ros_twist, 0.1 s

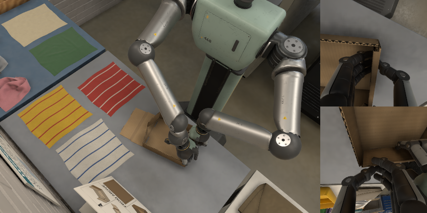R 463 162 76, -20 32 -93, -96 -26 11, 0, tips 0 -4 141, 23 4 144, 0 10 146, -23 5 145. L 363 132 22, 2 -1 -100, -23 97 -2, 3, tips 0 12 142, 23 -9 144, 0 -9 145, -23 -10 145. Base. Camera 917 223 1202, -44 -25 -86, -61 78 8

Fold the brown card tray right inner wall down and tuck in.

right_twist: {linear: {x: 0.005, y: -0.018, z: 0.047}, angular: {x: 0.00, y: 0.00, z: 0.00}}
right_gripper: {position: 0.003}
right_thumb: {thumb_x: 0.000, thumb_y: -0.061, thumb_z: 0.022}
right_index: {index_x: 0.000, index_y: 0.058, index_z: 0.022}
right_middle: {middle_x: 0.000, middle_y: 0.050, middle_z: 0.020}
right_ring: {ring_x: 0.000, ring_y: 0.061, ring_z: 0.026}
left_twist: {linear: {x: 0.002, y: 0.008, z: 0.033}, angular: {x: 0.00, y: 0.00, z: 0.00}}
left_gripper: {position: 0.000}
left_thumb: {thumb_x: 0.000, thumb_y: 0.101, thumb_z: 0.060}
left_index: {index_x: 0.000, index_y: -0.043, index_z: 0.019}
left_middle: {middle_x: 0.000, middle_y: -0.043, middle_z: 0.019}
left_ring: {ring_x: 0.000, ring_y: -0.042, ring_z: 0.022}
cmd_vel: {linear: {x: 0.000, y: 0.000}, angular: {z: 0.00}}
